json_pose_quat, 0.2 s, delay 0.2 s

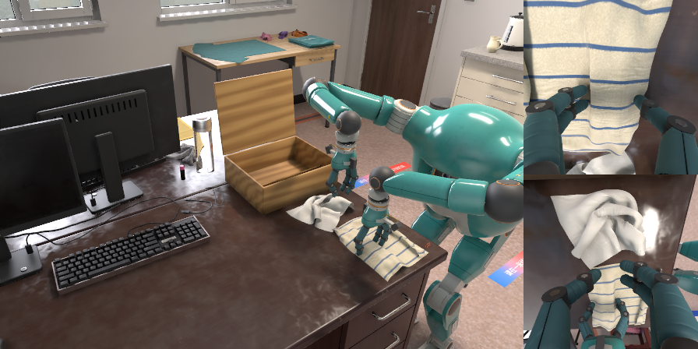R 446 -157 117, 0 0 -100, -100 -2 0, 26, tips 0 -22 146, 12 21 147, -12 21 147. L 468 9 17, 0 -1 -100, 100 3 0, 65, tips 0 42 146, 12 -41 147, -12 -41 147. Base. Camera 1256 599 810, -48 -72 -51, -83 55 1
{"right": {"position": [0.446, -0.157, 0.117], "rotation": [0.002, 0.715, -0.700, -0.001], "gripper": 0.026, "thumb": [0.000, -0.022, 0.146], "index": [0.012, 0.021, 0.147], "middle": [-0.012, 0.021, 0.147]}, "left": {"position": [0.468, 0.009, 0.017], "rotation": [0.004, 0.695, 0.719, -0.002], "gripper": 0.065, "thumb": [0.000, 0.042, 0.146], "index": [0.012, -0.041, 0.147], "middle": [-0.012, -0.041, 0.147]}, "base": [0.000, 0.000, 0.000]}

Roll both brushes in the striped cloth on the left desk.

{"left": {"position": [0.468, 0.009, 0.014], "gripper": 0.064, "thumb": [0.000, 0.040, 0.146], "index": [0.012, -0.038, 0.147], "middle": [-0.012, -0.038, 0.146]}}
